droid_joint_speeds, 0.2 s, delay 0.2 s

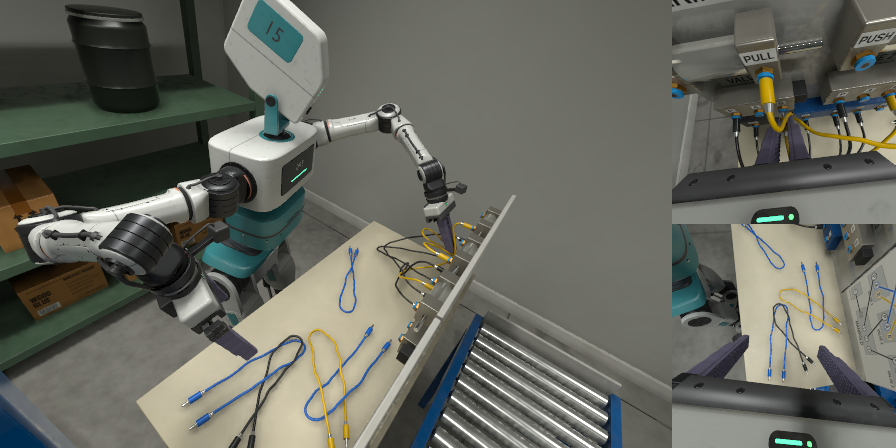R joints 84 115 -57 108 123 -102 -55, 259 -478 251, 22 34 -91, 85 -53 0, 128. L joints 113 27 -116 86 87 -50 47, 653 104 170, 55 -16 -82, -28 -96 0, 13. Torso joints 370. Base. Camera 502 -760 764, -22 78 -59, 92 36 14

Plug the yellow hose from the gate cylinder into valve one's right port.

[0.00, 0.00, 0.00, 0.00, 0.00, 0.00, 0.00, 0.00, -0.02, -0.03, 0.01, -0.06, 0.01, 0.00, -0.03, 1.00, 0.000, 0.000, 0.000, 0.00]
